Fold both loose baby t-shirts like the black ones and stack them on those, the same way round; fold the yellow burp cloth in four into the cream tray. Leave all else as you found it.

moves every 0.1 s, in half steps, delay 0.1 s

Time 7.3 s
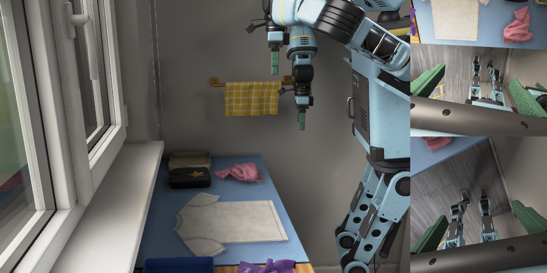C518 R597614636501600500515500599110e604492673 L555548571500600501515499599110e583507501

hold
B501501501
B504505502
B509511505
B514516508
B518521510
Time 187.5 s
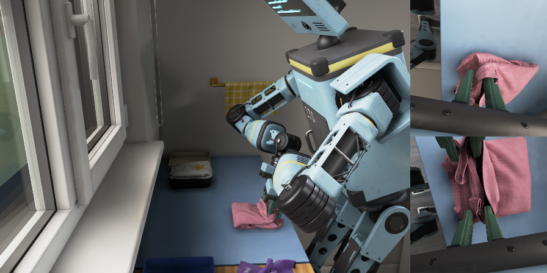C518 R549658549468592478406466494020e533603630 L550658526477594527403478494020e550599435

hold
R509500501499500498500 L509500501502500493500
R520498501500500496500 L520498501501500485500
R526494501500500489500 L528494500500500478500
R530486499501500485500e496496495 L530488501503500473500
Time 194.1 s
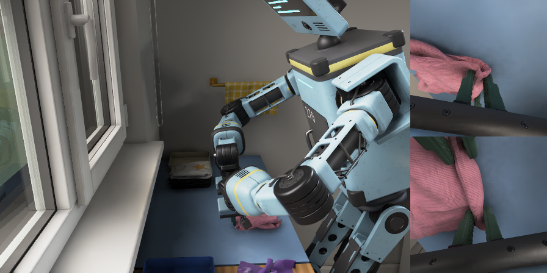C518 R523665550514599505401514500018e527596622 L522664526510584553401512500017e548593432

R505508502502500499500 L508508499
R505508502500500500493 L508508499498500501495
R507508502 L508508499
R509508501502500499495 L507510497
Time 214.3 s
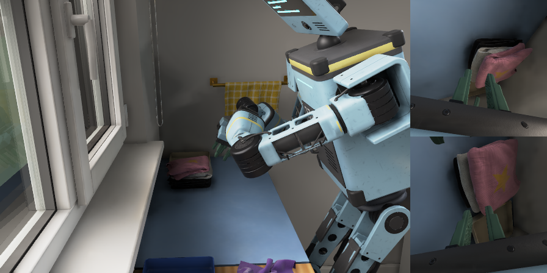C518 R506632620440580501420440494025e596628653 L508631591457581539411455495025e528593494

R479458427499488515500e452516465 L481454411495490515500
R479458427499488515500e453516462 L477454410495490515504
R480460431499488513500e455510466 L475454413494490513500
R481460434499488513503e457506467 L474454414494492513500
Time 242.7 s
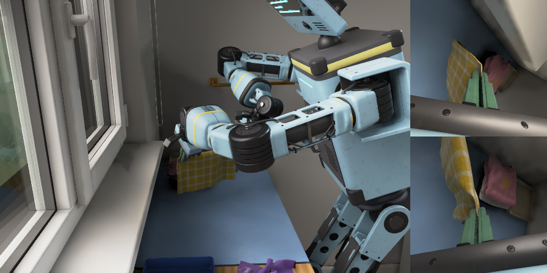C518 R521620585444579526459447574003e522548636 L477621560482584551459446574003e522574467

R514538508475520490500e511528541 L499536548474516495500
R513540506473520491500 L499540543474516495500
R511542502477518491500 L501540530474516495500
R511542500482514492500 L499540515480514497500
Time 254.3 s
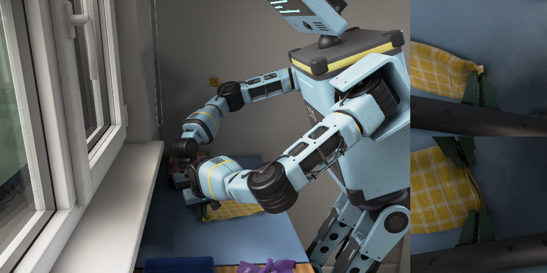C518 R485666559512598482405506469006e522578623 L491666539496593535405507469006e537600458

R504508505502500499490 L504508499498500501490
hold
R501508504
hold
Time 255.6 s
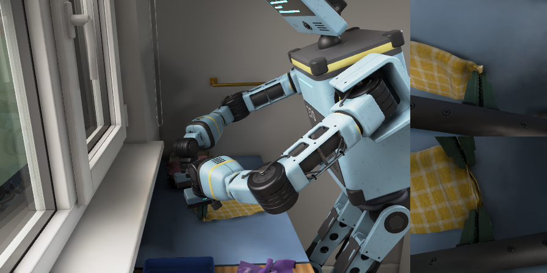C518 R486665559512598482405506469004e528592625 L491666539495594535405506469003e537600458

Re524546491
R501508504502500499500e525544488
Re524542484
R503508501e523542483
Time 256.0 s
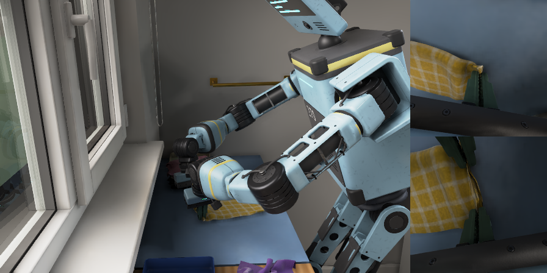C518 R486665559512598482405506469004e533601623 L491666539495594535405506469003e537600458

Re524540480
Re526538477
Re526536473
Re527534470
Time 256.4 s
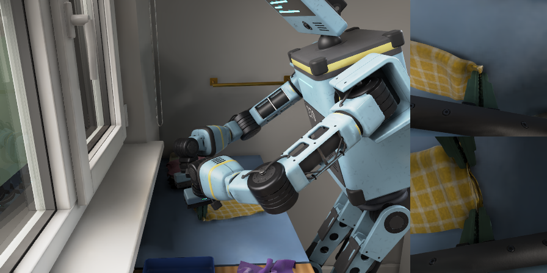C518 R486665559512598482405506469004e538609619 L491666539495594535405506469003e537600458

Re527532468
Re526530467
Re522524468
R503508503502500499500
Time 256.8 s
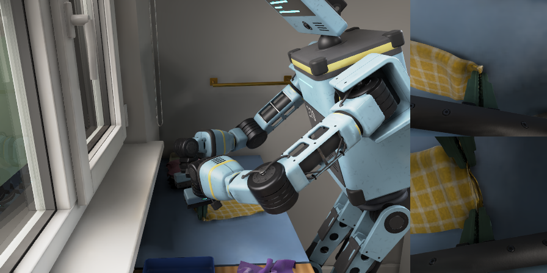C518 R486665559512598482405506469004e543615612 L491666539495594535405506469003e537600458

hold
hold
R503496503501500502500 L504494499498500501500
R505482502498500507500 L508480499497502503500
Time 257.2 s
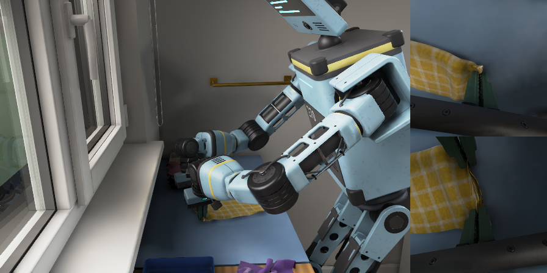C518 R486665560512598482405506469004e544616612 L492665539495594535405506469003e537600457

R510464503497500514500 L511462500496502506500
R517452504496500517500 L518452502495500508500
R526452507494500517500 L526450505495500510500
R531456508494500517500 L532456505495500510500
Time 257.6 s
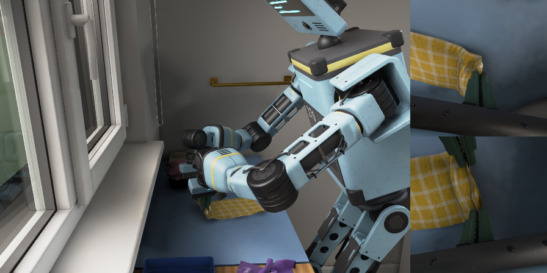C518 R490655561500598478405493470004e549620619 L495655540489594532405499470003e536596454

R538462509496500517500 L539462507497500510500
R542466510496500517500 L544466509497500510500
R546472508495500515500e542524527 L548470507497500508500
R547478510495500515500 L550476509497500508500
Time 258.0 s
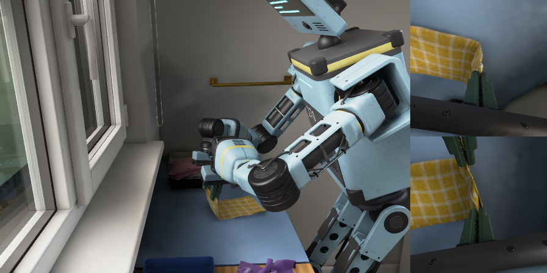C518 R499647562487596474407479470004e557625626 L505647541482594530405491470003e536595452

R549484511496500517500 L551482511497500510500
R552488512496500517500 L554488512497500510500
R552494512495500515500 L556492511497500508500
R553500510495500515500 L556500511495500508500
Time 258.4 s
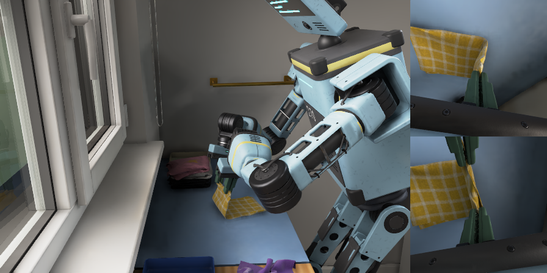C518 R510644565475592471410467471004e568629633 L516644544475593528406484470003e537597453

R554506512497500514500 L556506511495500510500
R552510512497500510500 L556510511497500510500
R549518511498500505500 L553516510498500507500
R549526509500500504500e556508524 L549524511498500505500e508524521
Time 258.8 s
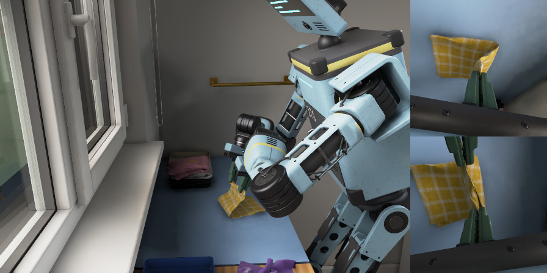C518 R522646567468589468413459472004e580631641 L528646547469591526407477470003e539603456

R545534511e557506521 L547532510497500503500e510524520
R540540510 L541538508
R531548508 L534546506
R523552504 L525552503
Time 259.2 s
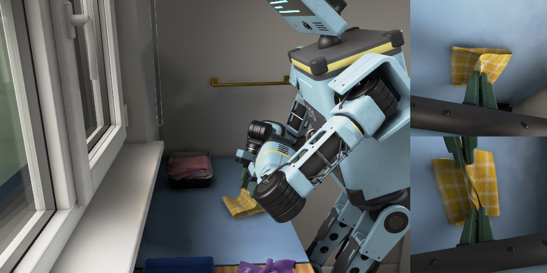C518 R531655569467589468413458472004e591632646 L537655549467591525408475471003e542608460

R514544503 L514544503
R507532502 L507534502
R501518502 L502518499
hold
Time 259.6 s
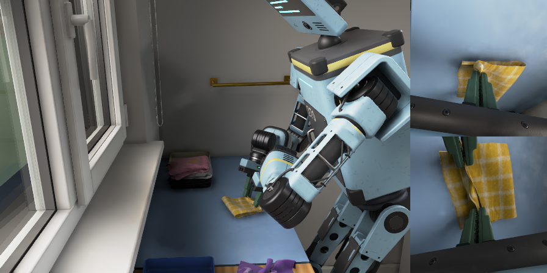C518 R533662570467589468413458472004e595632647 L539662549467591525408475471003e545612460

hold
R501500502
L500502500
R498502507 L500502504
R498502511500500500513 L499502509500500500513
R499500509 L498502507
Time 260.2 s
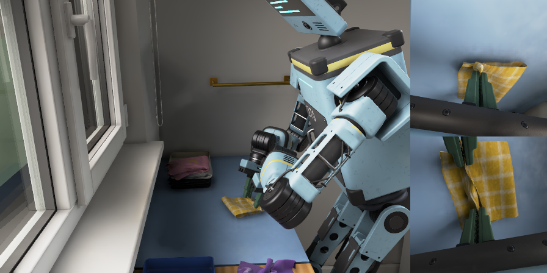C518 R533662571467589468413458472004e595631649 L539662550467591525408475471005e545612461

L500500504
hold
hold
hold
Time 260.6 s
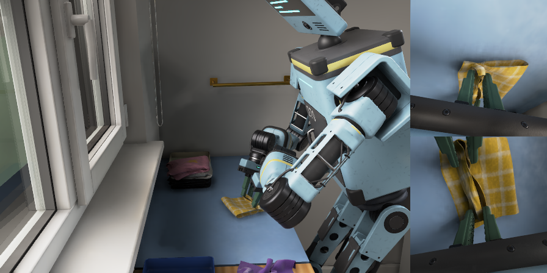C518 R533662571467589468413458472017e595631649 L539662551467591525408475471016e545612462

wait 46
R512500504501500497500 L512500504502500495500
R524500508502500493500 L524498508504500488500
R531496509504500488500 L530496510506500483500
R530490510505500485504 L530492510507500480505
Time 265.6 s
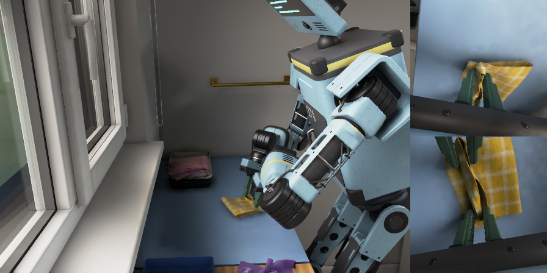C518 R536662572471590469412462472017e597631650 L543662552473593527406481470016e546613461

R520476507506500487500 L521478505506502481500
R512466504507500491503 L513462501505502485507
R504466499506500493500 L505460496502504493500e483480494
R499474496504502494504 L501466491499506496509
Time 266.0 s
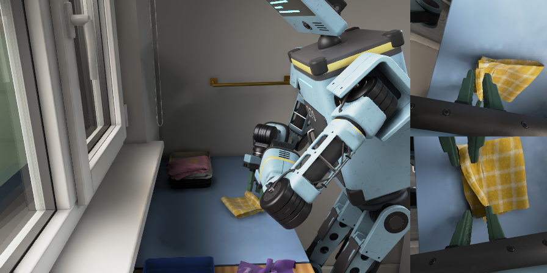C518 R540656574478594473409471470024e592631648 L547656553485594531405494470016e544610460

R493480494502502495500 L498470484497506499500
R490482491502500495503 L497472475497508499500
R487484488503500497500 L496474467497508499500
R482486486505500496504 L495476459499508498504
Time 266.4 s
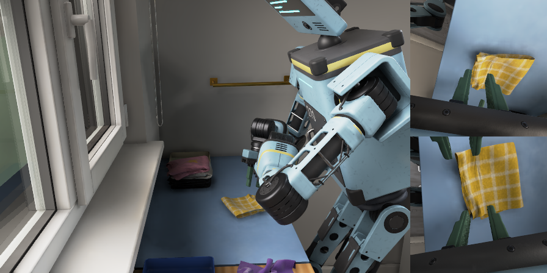C518 R538652572482595476408475470031e587632643 L547649549487595530403495476025e542606456

R478490481505500496500 L492480452499508498500
R475492480503500497500 L489482449497506499500
R477494483501500497500 L490486457497506499500
R482498487501500497500 L492492467
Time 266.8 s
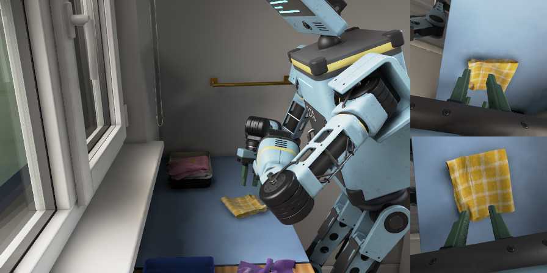C518 R534650568484596478407478470035e579633636 L545645538490595530402495481029e544599445

R491500493 L495496482
L498500494
hold
hold
